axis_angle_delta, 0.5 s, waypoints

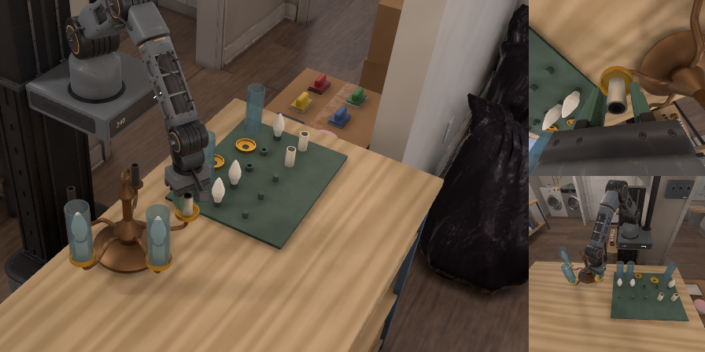R 509 -208 131, 0 0 -100, -43 -90 0, 40. Base. Camera 1191 -1239 1259, -33 69 -64, 87 49 9

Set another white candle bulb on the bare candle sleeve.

position: 0.0 0.0 2.0; rotation: 0.64 -0.57 0.52 0.4; gripper: 5.3
base: 0.0 0.0 0.0
